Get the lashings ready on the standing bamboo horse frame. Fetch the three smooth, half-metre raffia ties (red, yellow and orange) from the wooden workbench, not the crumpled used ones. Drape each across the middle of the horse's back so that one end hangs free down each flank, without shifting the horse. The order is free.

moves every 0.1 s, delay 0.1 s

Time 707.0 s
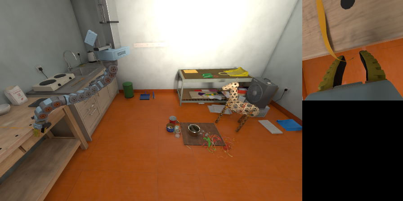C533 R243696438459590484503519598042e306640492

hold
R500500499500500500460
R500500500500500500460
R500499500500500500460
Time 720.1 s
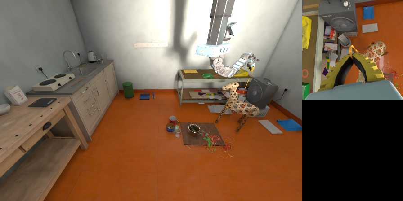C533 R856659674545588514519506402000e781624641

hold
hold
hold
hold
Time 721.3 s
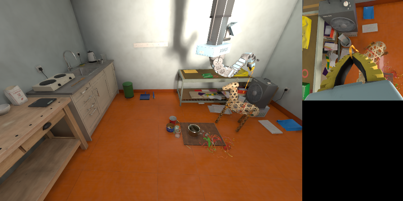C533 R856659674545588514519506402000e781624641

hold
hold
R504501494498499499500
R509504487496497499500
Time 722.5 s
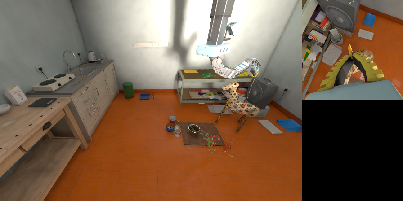C533 R866681659545589512555483418000e785633627

R498551492497485498500
R495551490498486499500
R491549487499489500500
R487547483499492500500e490525480
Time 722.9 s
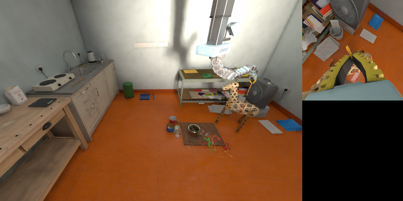C533 R864704654542589516570479432000e784644619

R482542479500495500500
R478536475500497501500
R481523480
R487510488501500500500
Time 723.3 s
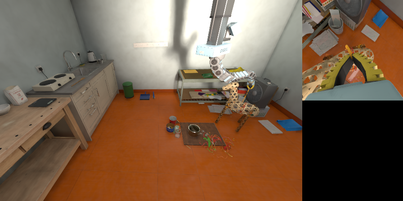C533 R855719644541589518574479436000e776653611

R492503491501501500500e485510500
R493502492e483514509
R491504491501501501500e482518517
R490505489500502501500e482517520
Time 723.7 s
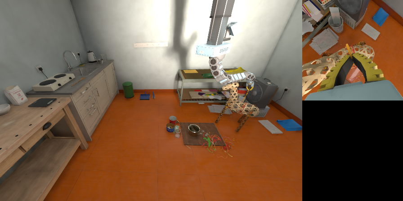C533 R852720641541589519573480435000e771656612

R488507489e484513517
R485508486499501500500e481513520
R482508481500502501500e480514520
R477512479500503502500
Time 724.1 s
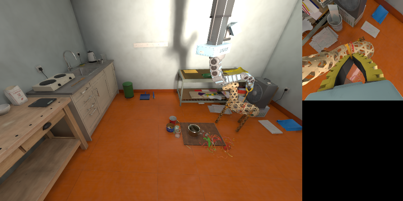C533 R845723634541589519572482433000e761664622

R477516476499503501500
R475521475499502501500
R473526474
R474529472
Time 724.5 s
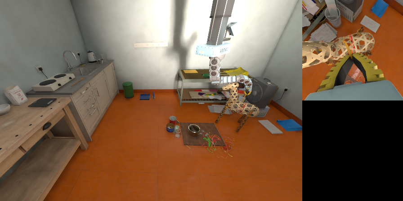C533 R834731622541590518570482430000e752670626

R474532471498500501500e481547490
R474534472498500502500
R477534469
R480540473
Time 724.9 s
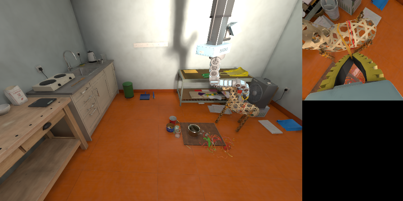C533 R824744611540590517570482430000e746682623

R482546482
R485546485
R487545484
R490544488e493520486
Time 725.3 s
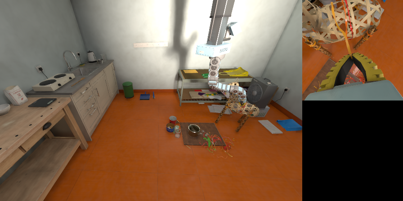C533 R815767602539591517570483431000e738697614

R494541493
R499536499
R503533501
R506532504
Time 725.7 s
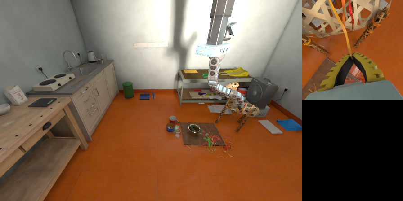C533 R814784601538591517570483431000e739704607

R506528505
R503522504
R502514503
hold
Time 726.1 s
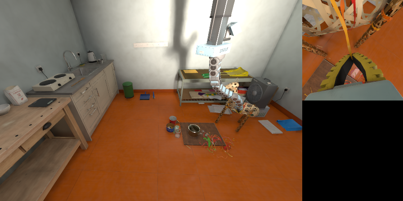C533 R816795603539591516570482431000e742707601

R500501501
hold
hold
hold
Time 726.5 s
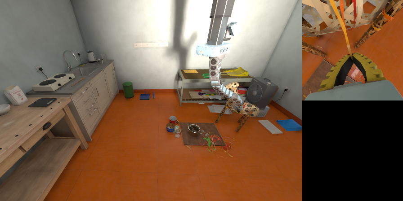C533 R816795603539591516570482431000e742707600

hold
hold
hold
hold
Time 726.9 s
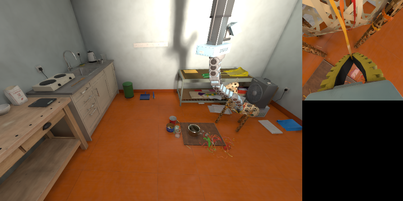C533 R816795603539591516570482431000e742707600

hold
hold
hold
R500500500500500500540
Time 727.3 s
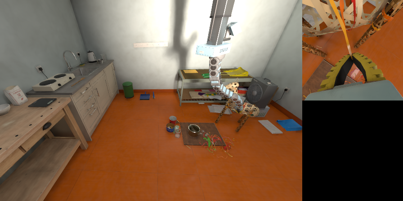C533 R816795603539591516570482431000e742707600

R500500500500500500540
R500500500500500500540
R500500500500500500527
hold
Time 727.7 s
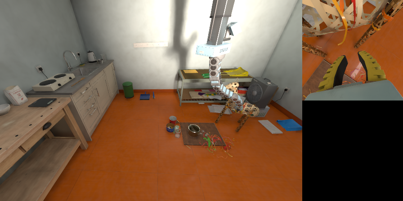C533 R816795603539591516570482431043e742707600

hold
R499497499
R497491497
R494484495
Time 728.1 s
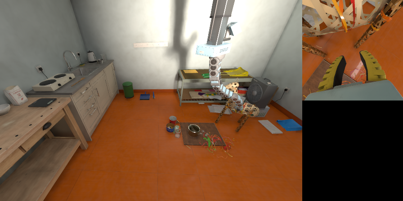C533 R816794602539591516570482431043e742707601

R493475490e491491516
R492466487e493485519
R492460485e494483517
R494457484499500501512e498482512
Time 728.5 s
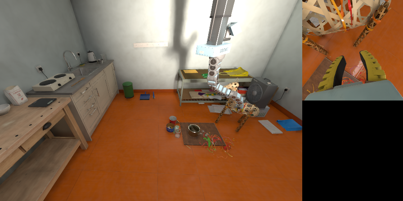C533 R811778597540590517570482431043e737701610

R499455486e503481507
R504454487500500501518e507479504
R507453488500500500500e511478501
R508453487499500500512
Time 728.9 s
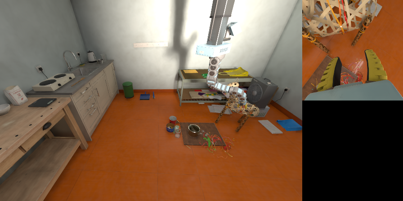C533 R811758592540590517569482430068e738693613

R508453488
R507455489500500501510
R506461491
R505469493501499501504e513483496
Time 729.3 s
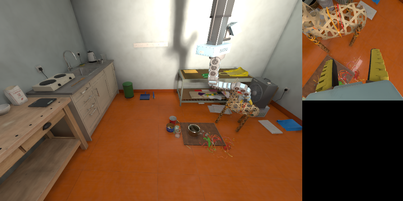C533 R813739587540590516569482430088e743685612

R504477495
R504486495500500500500
hold
R500499500
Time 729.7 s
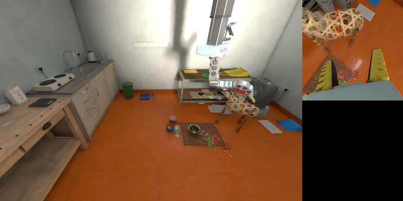C533 R814732585539590516570482430092e745681611

hold
R500500500
hold
hold
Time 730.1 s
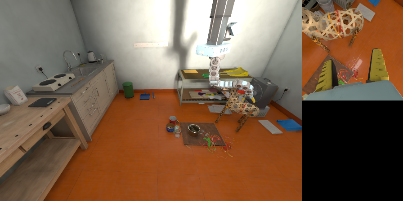C533 R814732585539591516570482431092e745681611

hold
hold
hold
hold
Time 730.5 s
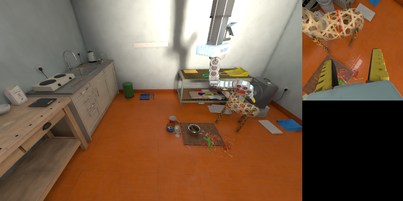C533 R814732585539591516570482431092e745681611

hold
hold
hold
hold
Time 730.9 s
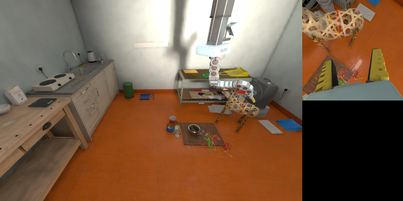C533 R814732585539591516570482431092e745681611

done
